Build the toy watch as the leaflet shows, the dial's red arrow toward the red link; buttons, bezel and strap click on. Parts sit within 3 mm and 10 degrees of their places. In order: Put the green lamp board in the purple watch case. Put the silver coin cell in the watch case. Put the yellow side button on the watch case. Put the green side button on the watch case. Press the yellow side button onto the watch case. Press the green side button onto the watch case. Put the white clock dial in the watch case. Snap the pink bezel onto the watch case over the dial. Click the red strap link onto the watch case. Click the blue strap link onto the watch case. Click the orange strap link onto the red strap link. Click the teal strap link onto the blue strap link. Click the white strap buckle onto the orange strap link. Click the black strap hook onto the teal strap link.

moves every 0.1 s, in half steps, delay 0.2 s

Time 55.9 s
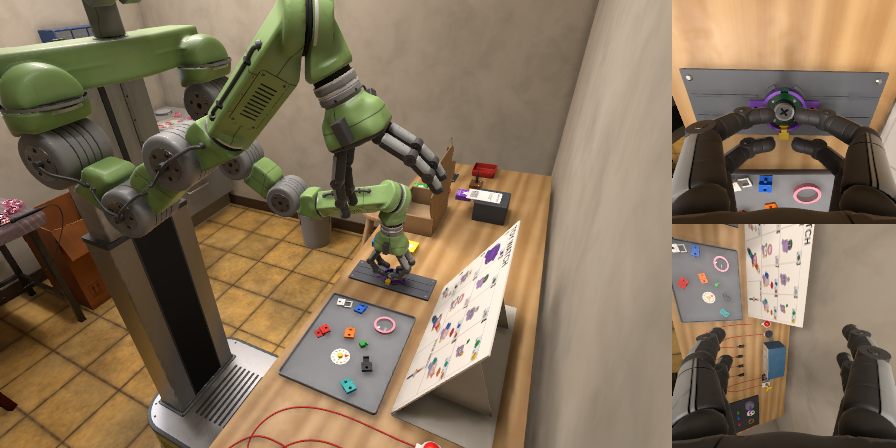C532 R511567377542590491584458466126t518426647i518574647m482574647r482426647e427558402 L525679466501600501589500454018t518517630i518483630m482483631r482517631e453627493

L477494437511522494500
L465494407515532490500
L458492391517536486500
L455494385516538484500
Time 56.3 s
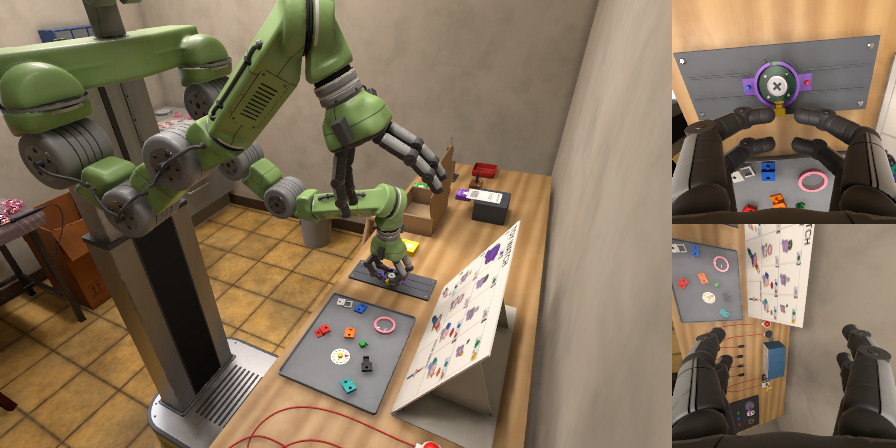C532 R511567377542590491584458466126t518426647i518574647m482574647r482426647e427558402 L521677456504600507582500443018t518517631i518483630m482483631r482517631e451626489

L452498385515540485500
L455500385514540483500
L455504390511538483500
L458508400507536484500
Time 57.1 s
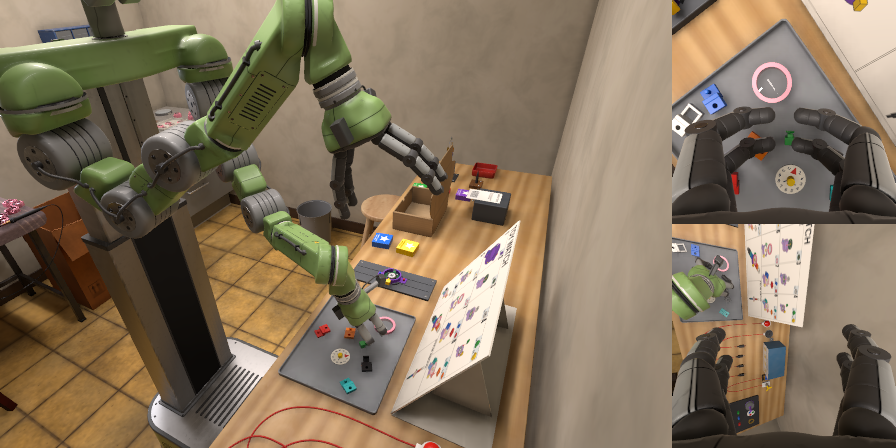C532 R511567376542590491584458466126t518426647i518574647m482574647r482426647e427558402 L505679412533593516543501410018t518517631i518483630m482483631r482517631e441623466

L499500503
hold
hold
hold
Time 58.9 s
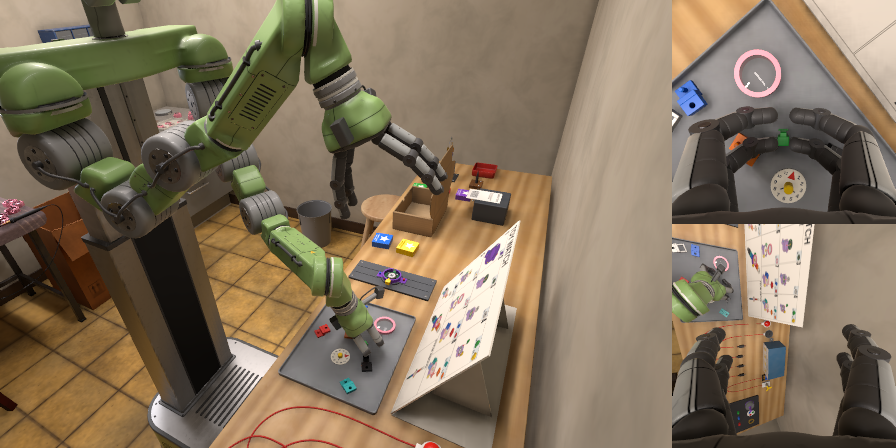C532 R511567377542590491584458466126t518426647i518574647m482574647r482426647e427558402 L505684410535593514537500407009t518512631i518486630m482487631r482513631e439623465

Lt500497500i500505500m500500499r500500499
Lt500496500i500505500r500500499
Lt500496500i500505500
Lt500501500i500501500m500501500r500499500
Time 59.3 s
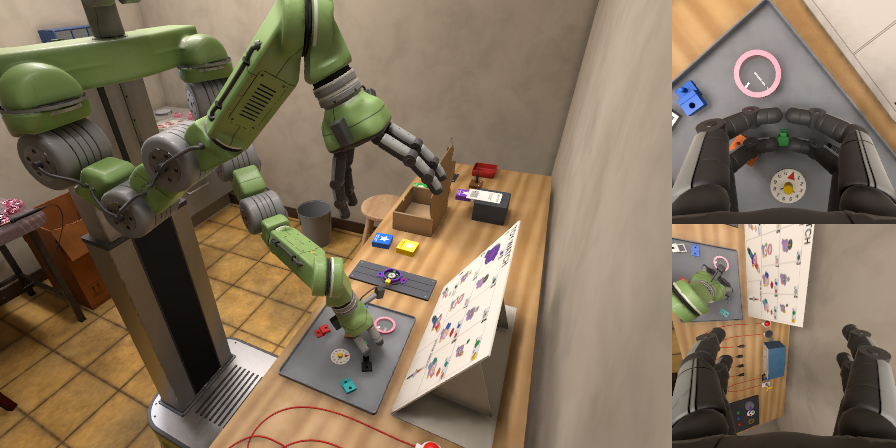C532 R511567377542590491584458466126t518426647i518574647m482574647r482426647e427558402 L505684410535593514537500407001t518508631i518491630m482487630r482513631e440623465

Lt500500498i500503498m500504498r500495498
Lt500500498i500502498r500496498
Lt500498498i500503497m500505497r500495497
Lt500499500i500501499m500503499r500497499
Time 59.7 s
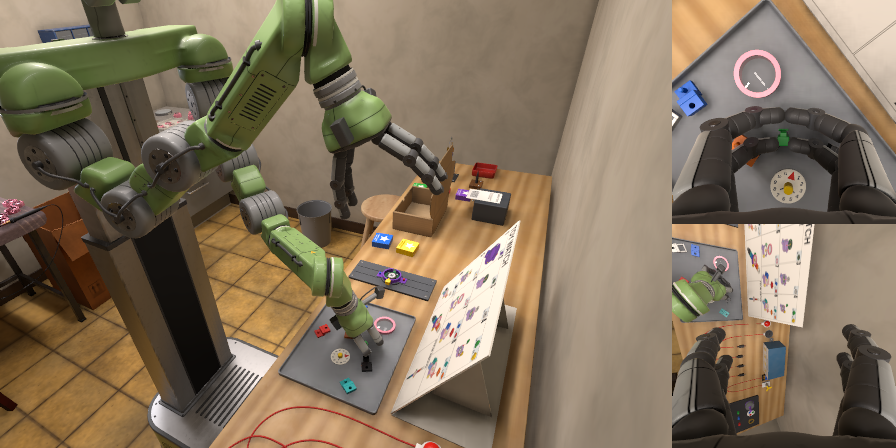C532 R511567377542590491584458466126t518426647i518574647m482574647r482426647e427558402 L505684410535593514537500407000t518507630i518494630m482487630r482512630e440623465

L496496502
L496492502
L499486503
L499478503
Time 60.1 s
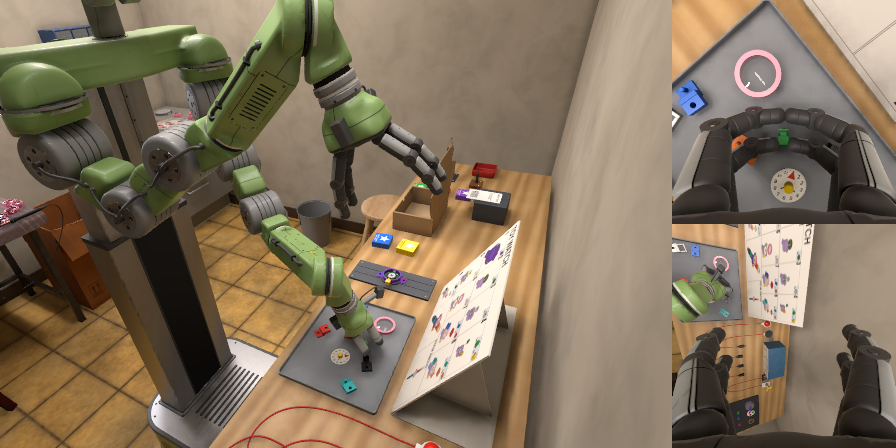C532 R511567377542590491584458466126t518426647i518574647m482574647r482426647e427558402 L505684410535593514537500407000t518507630i518494630m482487630r482512631e439623465

L499470507500492500500
L502466515500482500500e507494496
L507470528500464500500e515490494
L510480543500446500500e521482493
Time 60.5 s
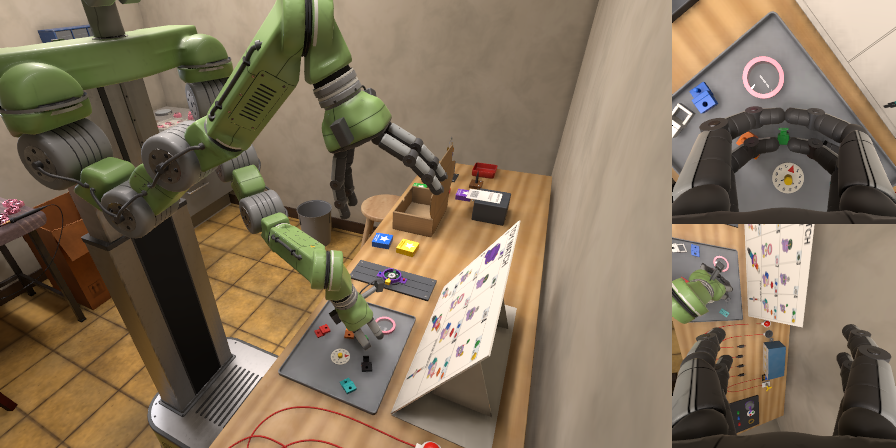C532 R511567377542590491584458466126t518426647i518574647m482574647r482426647e427558402 L505679411534593515541500409000t518507630i518494630m482487630r482512631e439623465

L511490549500434500500e527474492
L510496552500430500500e534474491
L510498552501430502500e536474494
L509498550500430500500
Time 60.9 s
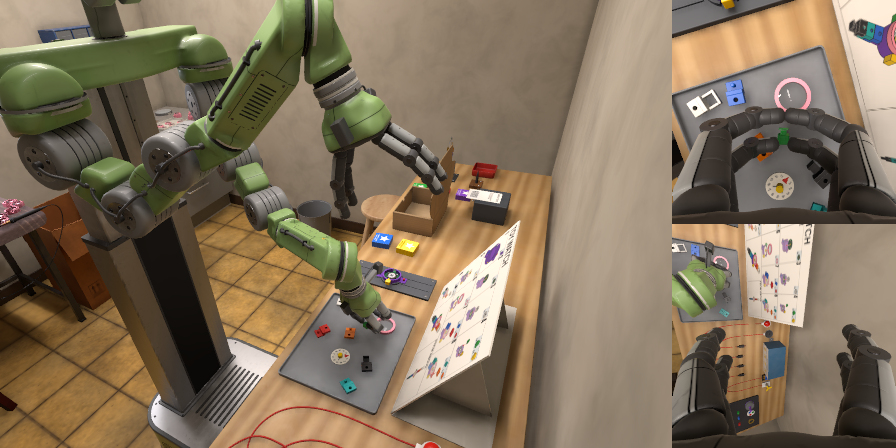C532 R511567377542590491584458466126t518426647i518574647m482574647r482426647e427558402 L507676420525593527574500433000t518507630i518494630m482487630r482512631e443620464

L506498549502428499500
L506498549500428500500
L507496546500430500500
L507498546500428500500
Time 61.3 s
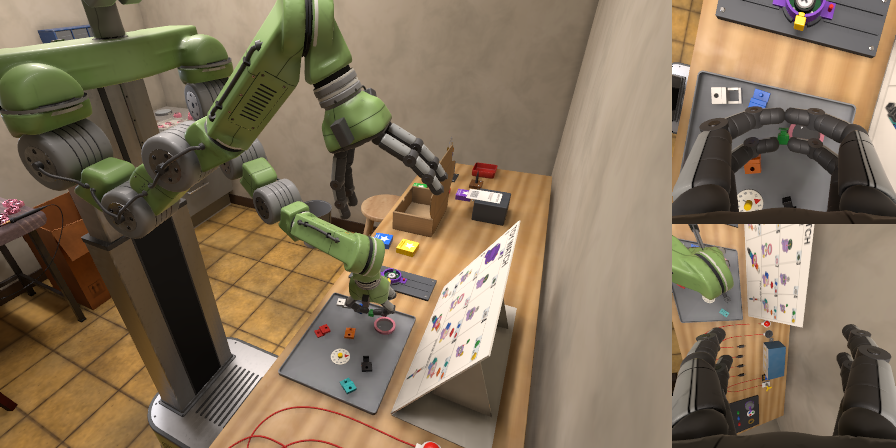C532 R511567377542590491584458466126t518426647i518574647m482574647r482426647e427558402 L509676430508593537598500480000t518507630i518494630m482487630r482512631e450615464

L506496545500428500500
L505498543500430500500
L507498542500430500500
L508496539500430500500
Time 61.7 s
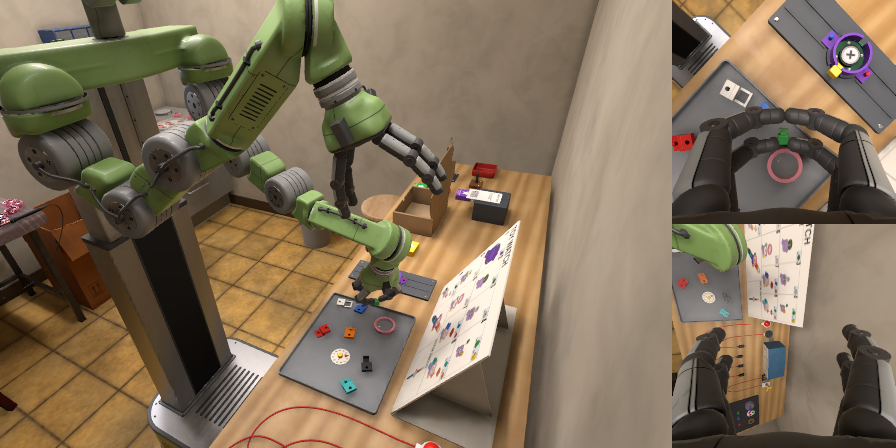C532 R511567377542590491584458466126t518426647i518574647m482574647r482426647e427558402 L510676440488593535594500534000t518507630i518494630m482487630r482512631e458610467

L508496539500430500500
L508498539500430500500e530488534
L510498538500430500500e527494536
L511498537500430500500
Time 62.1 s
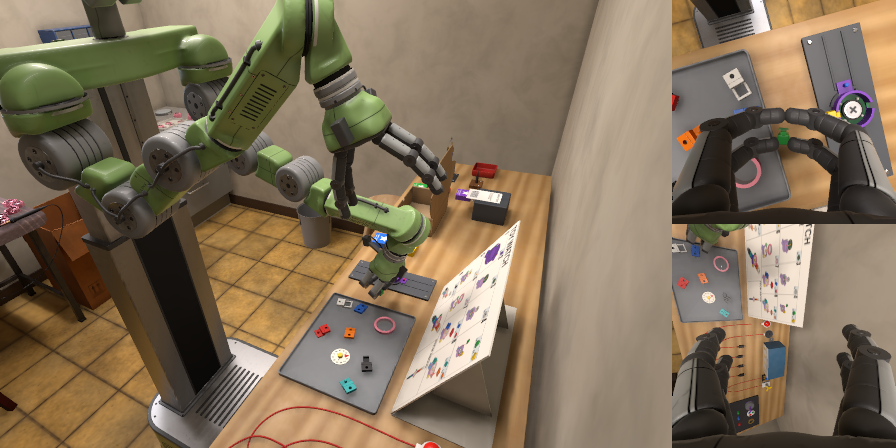C532 R511567377542590491584458466126t518426647i518574647m482574647r482426647e427558402 L512676448472593524564500577000t518507630i518494630m482487630r482512631e465605473

L511498537500428500500
L513498536500428500500
L514498533500430500500
L517498534500430500500
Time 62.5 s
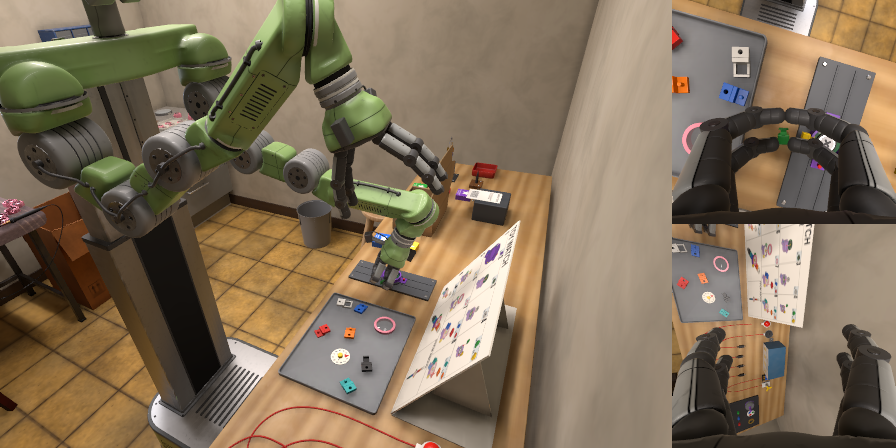C532 R511567377542590491584458466126t518426647i518574647m482574647r482426647e427558402 L515676455463593506516500599000t518507630i518494630m482487630r482512631e469604482

L517498534500430500500
L518498536500430500500
L519498535500432500500
L522498536500432500500
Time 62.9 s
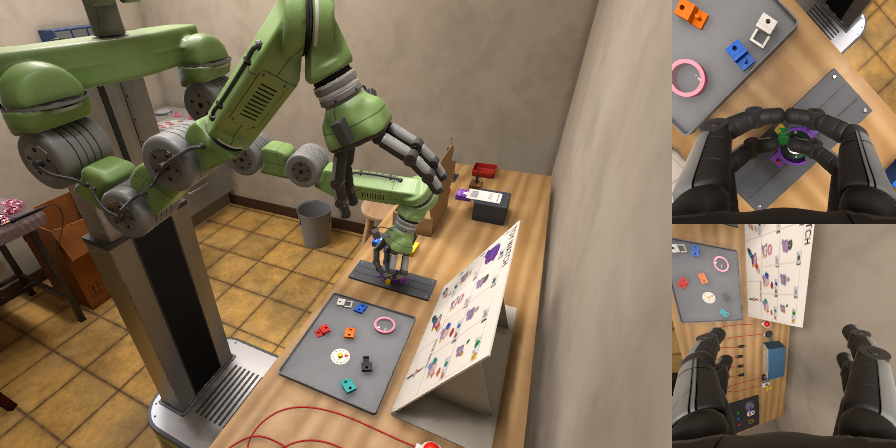C532 R511567377542590491584458466126t518426647i518574647m482574647r482426647e427558402 L520676462465593486463500593000t518507630i518494630m482487630r482512631e469604492

L522498536500432500500
L520498532499436498500e478520530
L514504525502452499500
L507508517502472499500
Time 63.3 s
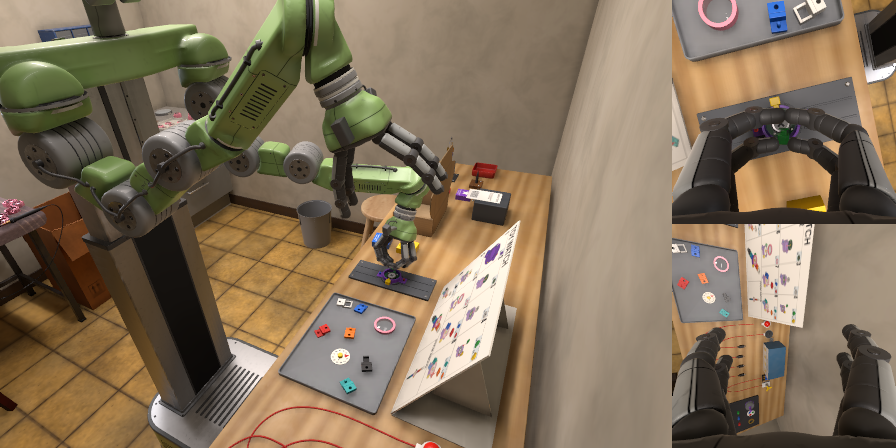C532 R511567377542590491584458466126t518426647i518574647m482574647r482426647e427558402 L525676468474592472426500567000t518507630i518494630m482487630r482512631e465605500

L504508507500488500500
L498510501500496500500
hold
hold
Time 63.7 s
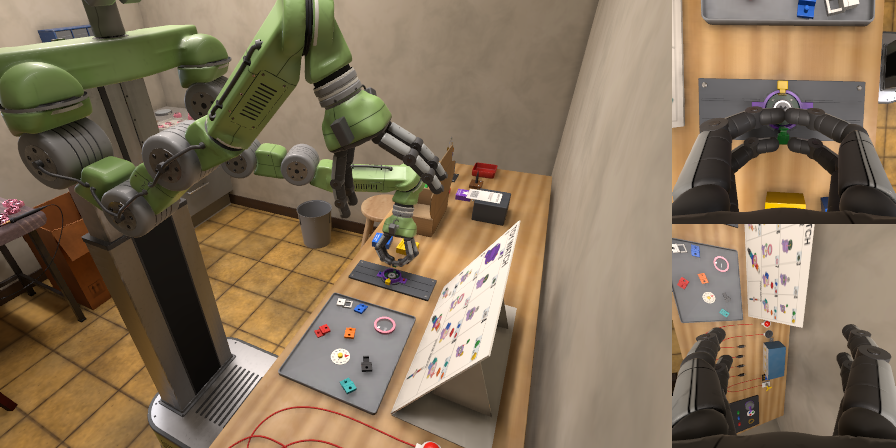C532 R511567377542590491584458466126t518426647i518574647m482574647r482426647e427558402 L528678472482593467411499546000t518507630i518494630m482487630r482512631e462608504

hold
hold
hold
hold
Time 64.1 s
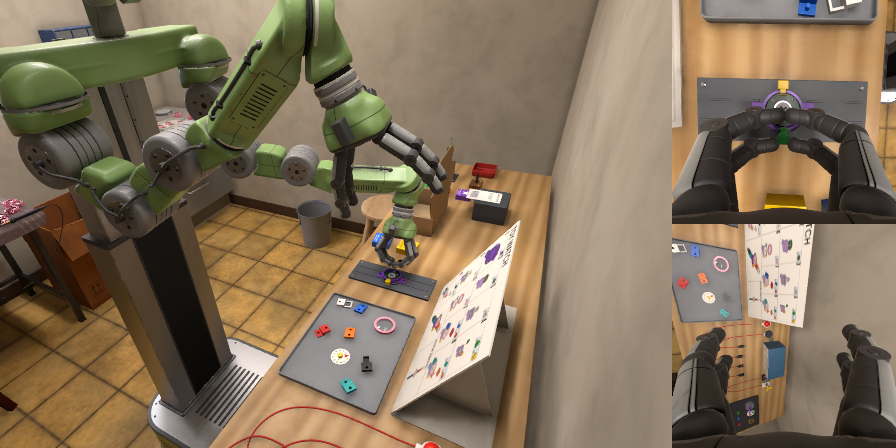C532 R511567377542590491584458466126t518426647i518574647m482574647r482426647e427558402 L527678472482593467411500546000t518507630i518494630m482487630r482512631e462609504

L496498497
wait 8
L498500501
L500502500
L500506500500498500500
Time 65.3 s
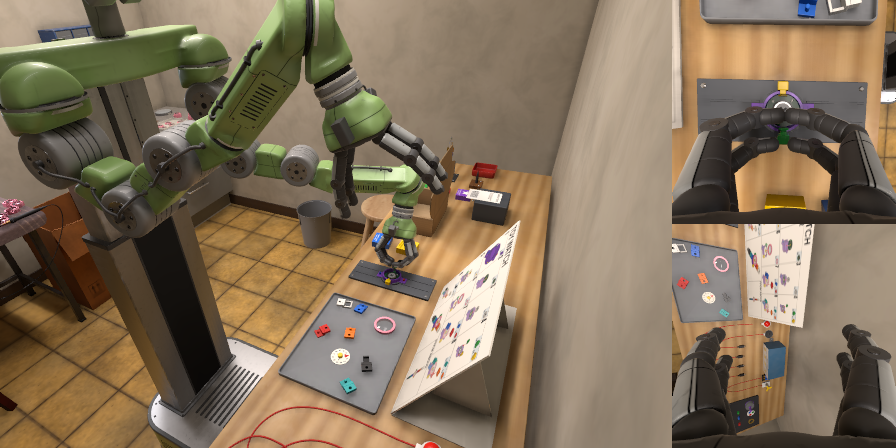C532 R511567377542590491584458466126t518426647i518574647m482574647r482426647e427558402 L527678472482593467411500546000t518507630i518494630m482487630r482512631e462609504

L497508499
L497510499
L497508499
L497504499
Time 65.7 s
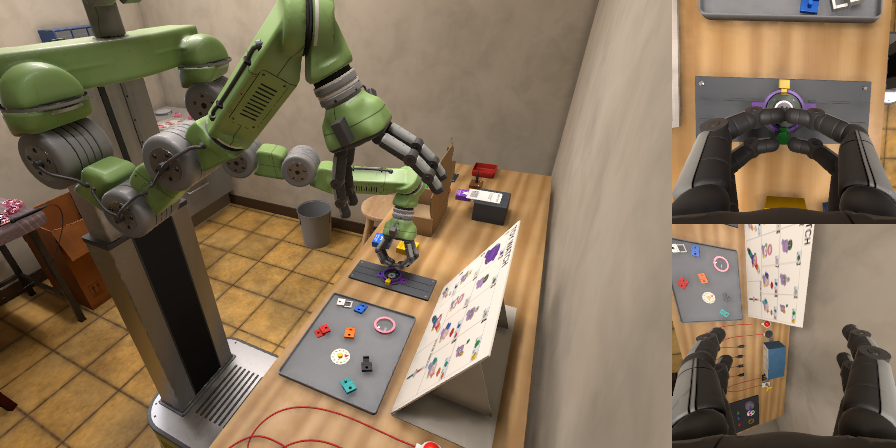C532 R511567377542590491584458466126t518426647i518574647m482574647r482426647e427558402 L528680472482593467411499546000t518507630i518494630m482487630r482512631e463609504

L497502499
hold
hold
hold
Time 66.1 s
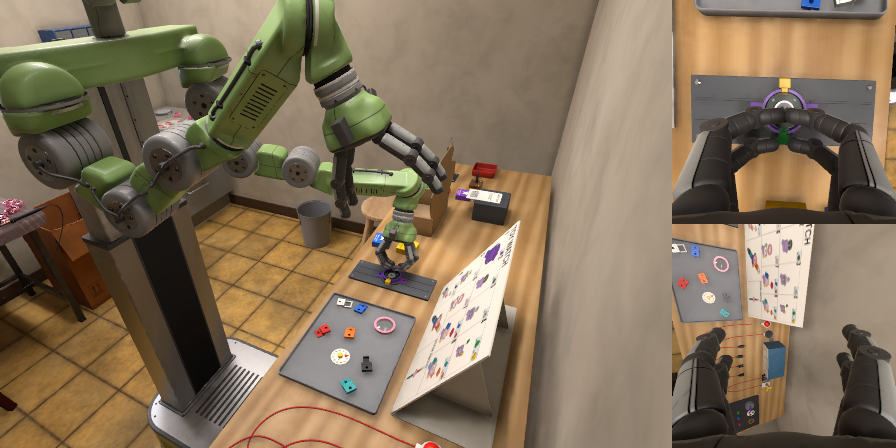C532 R511567377542590491584458466126t518426647i518574647m482574647r482426647e427558402 L528681472482593467411499546000t518507630i518494630m482487630r482512631e463610504

Lt500501500i500499500m500501499r500499499
L496496500t500508501i500492501m500495500r500505500
L496494500t500516501i500484501m500489500r500512500
L497492499t500517502i500482501m500487501r500513501
L498488501t500511501m500491500r500510500
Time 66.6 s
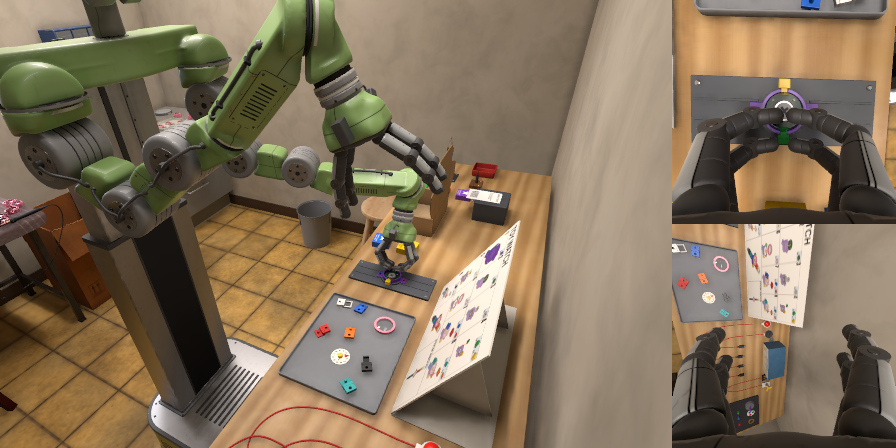C532 R511567377542590491584458466126t518426647i518574647m482574647r482426647e427558402 L528681472482593467411499545006t518512631i518490630m482485630r482514630e463610504

L498482501t500505500
L497478499t500501499
L497476499m500499500
L496482497500492500500t500500499
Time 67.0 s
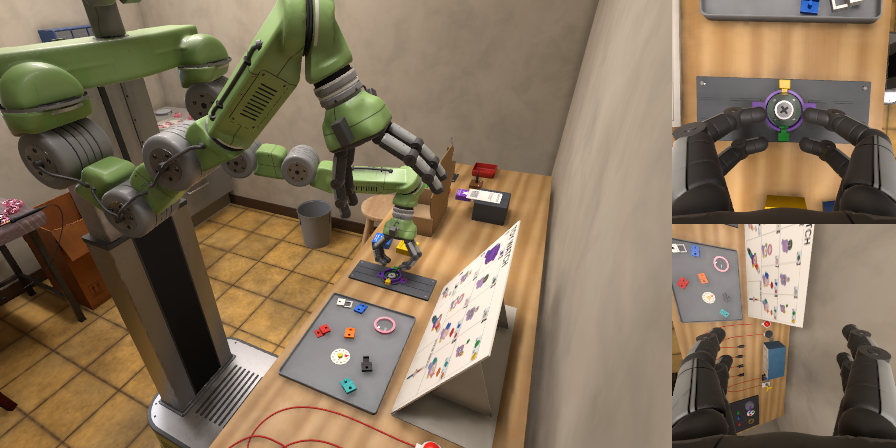C532 R511567377542590491584458466126t518426647i518574647m482574647r482426647e427558402 L528679472483593467411500546036t518526632i518474631m482475630r482526631e463609504

L497492495498482501500
L498498492496464500500
L500498491496448500500
L499498489496440500500
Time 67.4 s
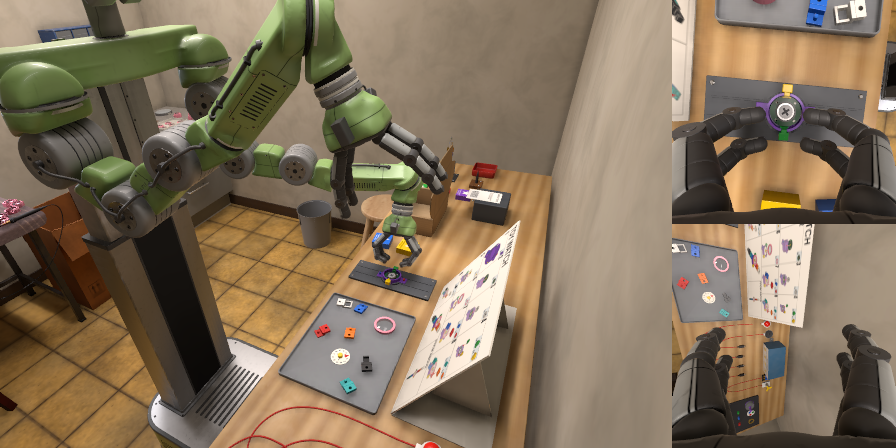C532 R511567377542590491584458466126t518426647i518574647m482574647r482426647e427558402 L528676471486592464407500536036t518526631i518474631m482474630r482526631e461608504

L500498488496436500500
L499498489493436499500
L500498491492436498500
L500498491495436498500
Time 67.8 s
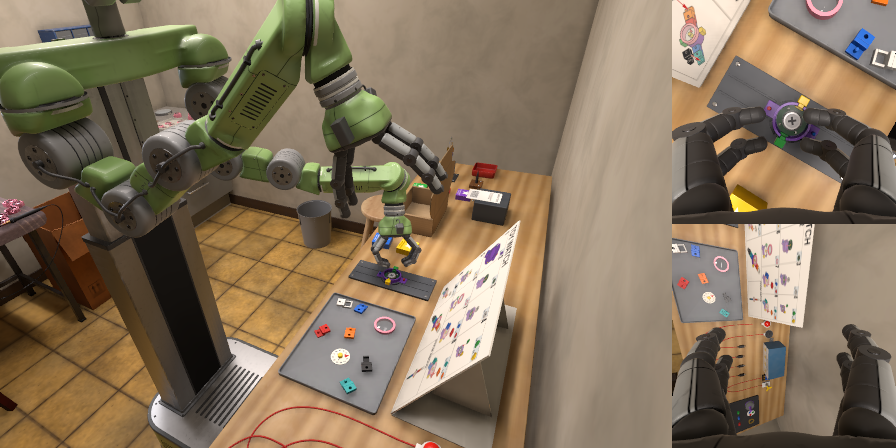C532 R511567377542590491584458466126t518426647i518574647m482574647r482426647e427558402 L529676469503591459400500491036t518526631i518474631m482474630r482526631e452612505

L498498492496434497500e448520497
L499498494495434496500e448520497
L497500495495436496500
L497502495495438496500
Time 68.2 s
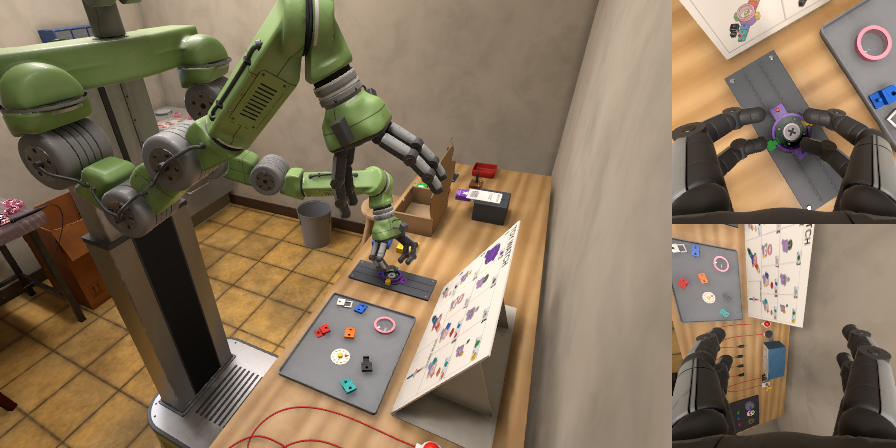C532 R511567377542590491584458466126t518426647i518574647m482574647r482426647e427558402 L530676467525589462417500445036t518526631i518474631m482474630r482526631e440616506

L495506496497444495500
L496506497498458496500
L496508497498474496500
L497506499499488498500
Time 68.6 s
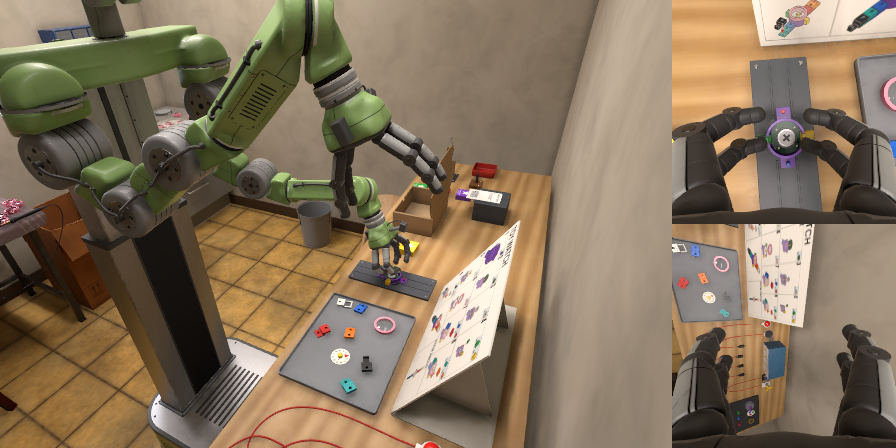C532 R511567377542590491584458466126t518426647i518574647m482574647r482426647e427558402 L530677466542587474448500415036t518526631i518474631m482474630r482526631e430618505

L497504499
hold
L498500501
hold
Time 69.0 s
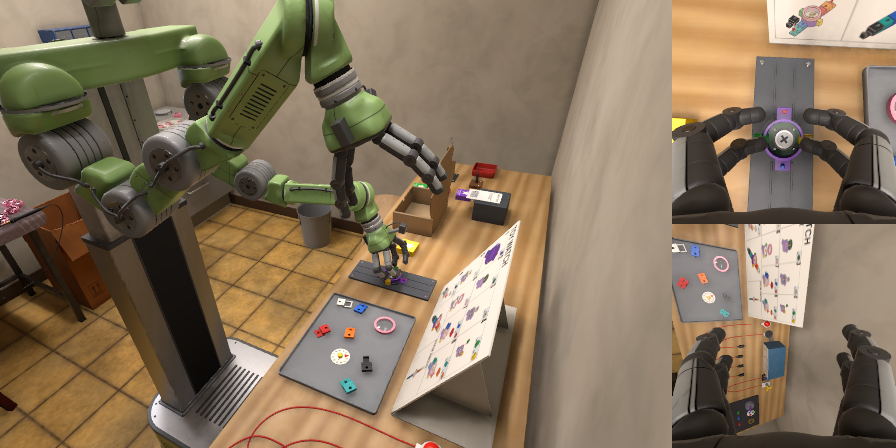C532 R511567377542590491584458466126t518426647i518574647m482574647r482426647e427558402 L530678466544587477455500411036t518526631i518474631m482474630r482526631e429619505

hold
L500502500
L502506499500502500500
L499508498
L497508499
L498512501493500504500
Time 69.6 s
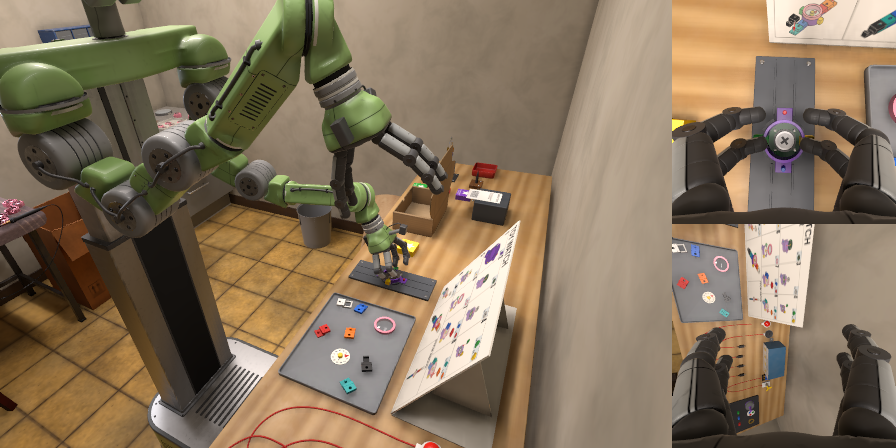C532 R511567377542590491584458466126t518426647i518574647m482574647r482426647e427558402 L531679466544587477455500411036t518526631i518474631m482474630r482526631e429619504

L499518503487500505500
L497524504488500507500
L495532503489500506500
L494536501m500497504
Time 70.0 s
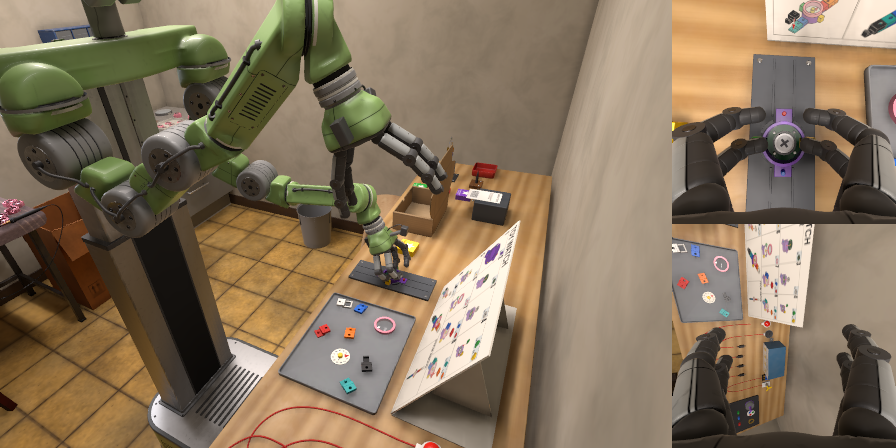C532 R511567377542590491584458466126t518426647i518574647m482574647r482426647e427558402 L531681466543586473454495411036t518526631i518474631m482475628r482526630e430620505

L493538499m500497506
Lm500495507r500501502
L490538499m500494509
Lr500502503
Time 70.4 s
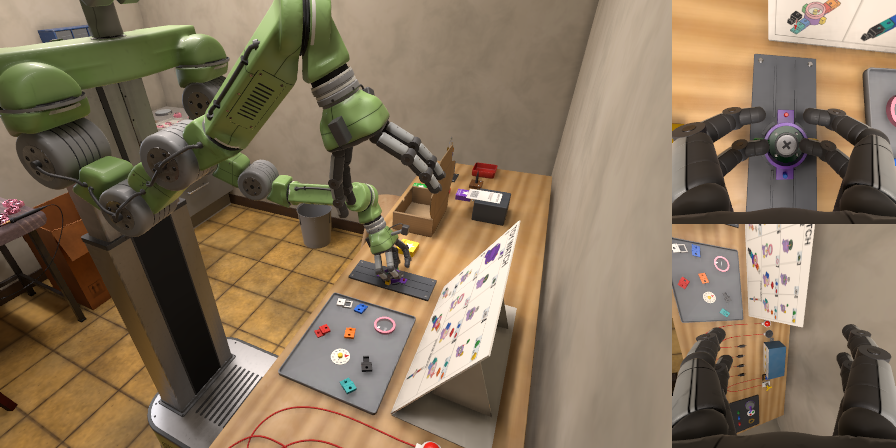C532 R510567377542590491584458466126t518426647i518574647m482574647r482426647e427558402 L532681467542586470454491411036t518526631i518474631m482477626r482525629e432620505

L490538499497502504500m500493510
Lm500492510r500503503
Lm500491511r500503503
Lm500490511r500503503
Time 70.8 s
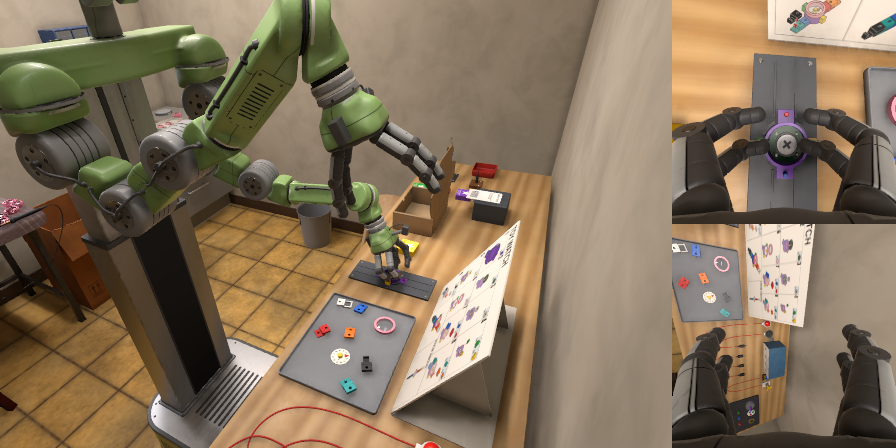C532 R510567377542590491584457466126t518426647i518574647m482574647r482426647e427558402 L531681467541586470454491412036t518526631i518474631m482477627r482525630e432620505

Lm500489511r500503503
L491536496502500499500m500488511
L490528494511500496500m500487511
L490526494518500492500m500486510
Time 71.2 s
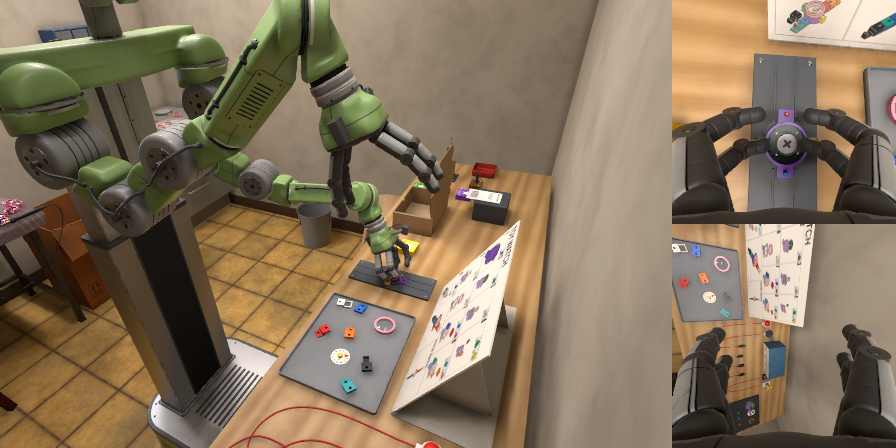C532 R510567377542590491584457466126t518426647i518574647m482574647r482426647e427558402 L531681467542586471454492412036t518526631i518474631m482478628r482525631e432619505

L493532495521500488500r500504503
L494536497515500490500m500487507r500506503
L494542501507502496500
L496544505m500489504r500510506
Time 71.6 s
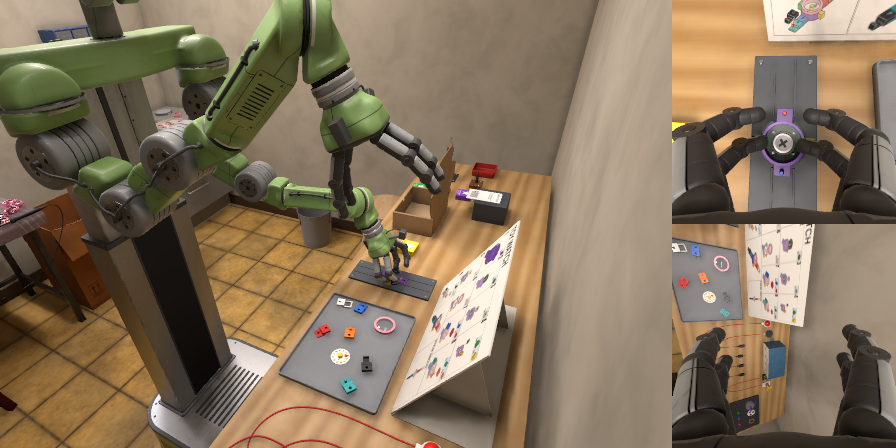C532 R510567377542590491584458466126t518426647i518574647m482574647r482426647e427558402 L531680465548586484454509411036t518526631i518474631m482474633r482521628e430620503

Lr500512507
Lm500490503r500513508
L495542507500500500500m500491503r500514508
Lm500491503r500516509
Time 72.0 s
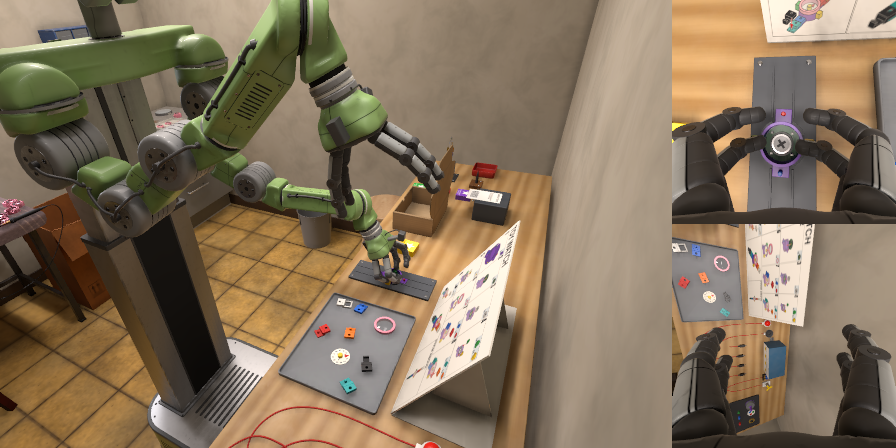C532 R510567377542590491584457466126t518426647i518574647m482574647r482426647e427558402 L531681465549586485454510412036t518526631i518474631m482473633r482521627e430620503

Lr500517510
L495546507m500492502r500518510
L494550506r500519510
L494552506r500520510
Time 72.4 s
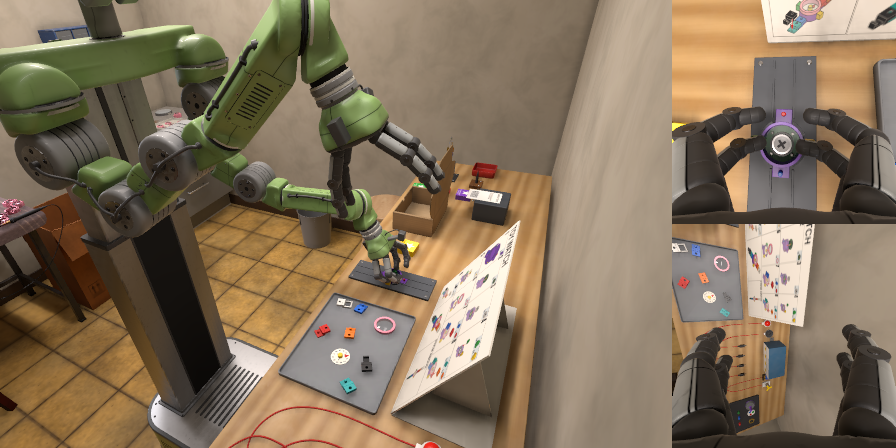C532 R510567377542590491584457466126t518426647i518574647m482574647r482426647e427558402 L531681465549586484454510411036t518526631i518474631m482473633r482521627e429620503

Lm500492503r500522511
Lr500523511
hold
Lm500493503r500524511
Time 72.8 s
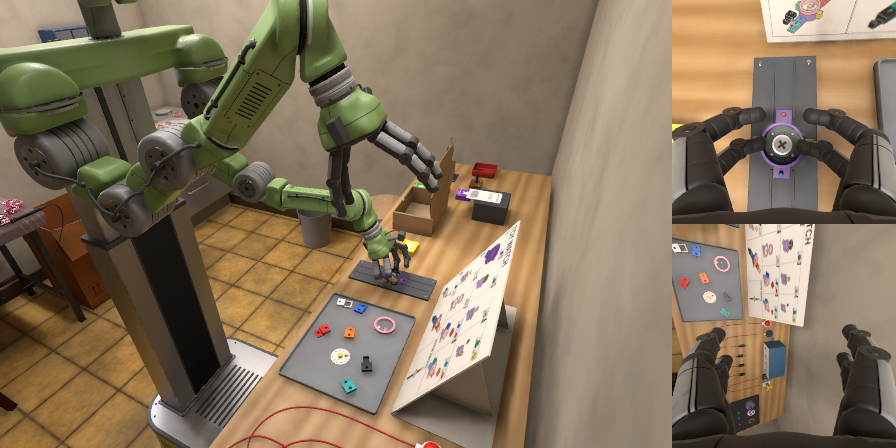C532 R510567377542590491584457466126t518426647i518574647m482574647r482426647e427558402 L531681465549586484454510412036t518526631i518474631m482473631r482521627e430620503

L492538507t500494500i500505500m500504501r500503506
L494512506m500510500r500500504
L494492506i500505500m500510500r500498503
L496478505t500497500i500505500m500506499r500497502
L491472496i500505500m500504500r500496501
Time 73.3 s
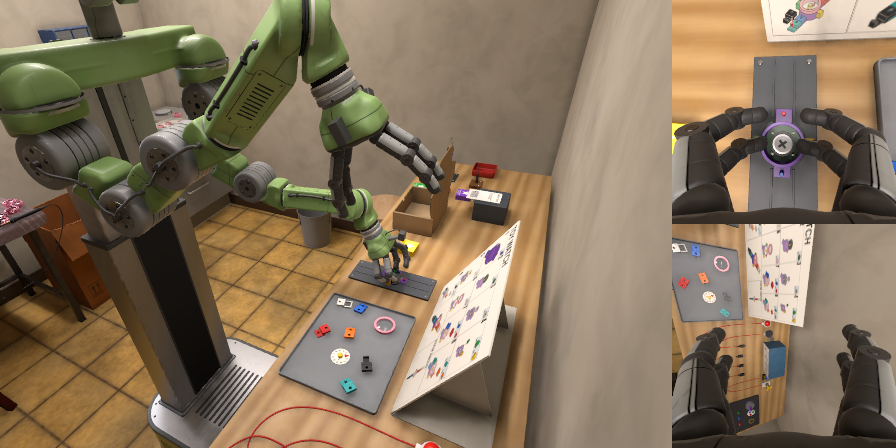C532 R511567377542590491584458466126t518426647i518574647m482574647r482426647e427558402 L531681465548586484454509412029t518522631i518477631m482476631r482521628e430620503

L482474485500500496500t500498500i500505500m500502500r500496500
L473482463497500495500t500497500
L460488435493500492500t500500499i500502499m500502499r500498499
L451492415491500491500t500498498i500505497m500505497r500495498
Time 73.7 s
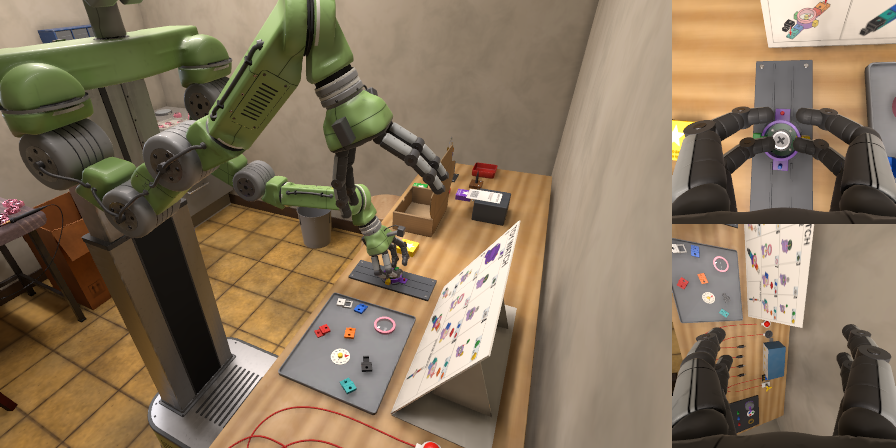C532 R511567377542590491584458466126t518426647i518574647m482574647r482426647e427558402 L529676464549586485454510412020t518519631i518482631m482483631r482518631e427619503

L444498407491500491500t500501500i500501500m500501500r500499500
L443498406491500491500t500498500i500503499m500503499r500497499
L441498405491500491500t500499501i500498501m500497501r500502501
L441498405489500492500i500498501r500502501
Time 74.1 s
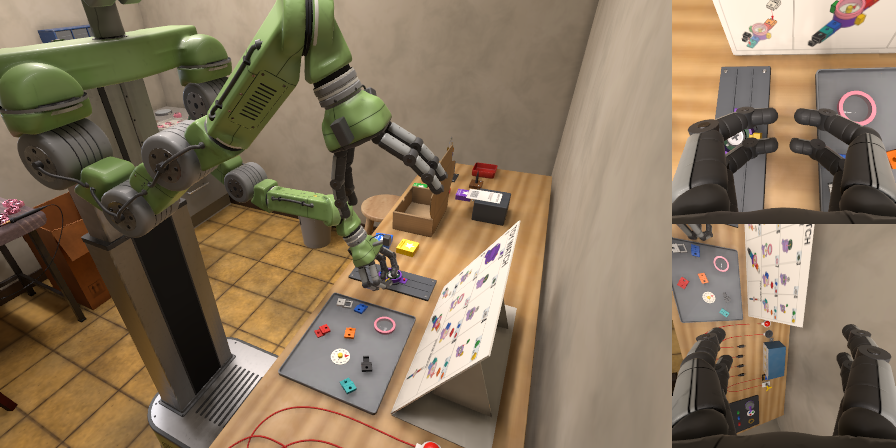C532 R511567377542590491584458466126t518426647i518574647m482574647r482426647e427558402 L520674447554582480455508411015t518517629i518486629m482487629r482514629e421620502

L441498405488500491500
L442500407490498490500
L442502407491498491500
L444506407491500491500
